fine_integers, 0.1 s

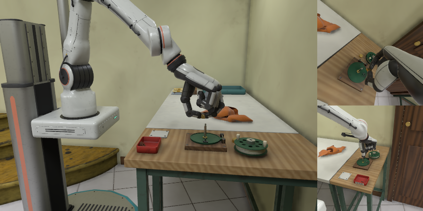R 598 -187 98, 2 1 -100, 100 0 2, 0, tips 24 53 154, 26 82 156, 9 64 89, -15 60 80, -31 60 72. Base. Camera 564 -910 310, -15 96 -22, 99 15 -2
59816,-18723,9802,22130,22171,290,0,2445,5311,15360,2630,8210,15582,906,6402,8868,-1457,6002,7972,-3140,5978,7236,0,0,0

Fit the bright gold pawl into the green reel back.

60819,-19310,5483,23143,21201,81,0,2563,6118,15013,2729,7406,15210,909,6405,8859,-1479,6041,7932,-3043,5884,7308,4,11,1
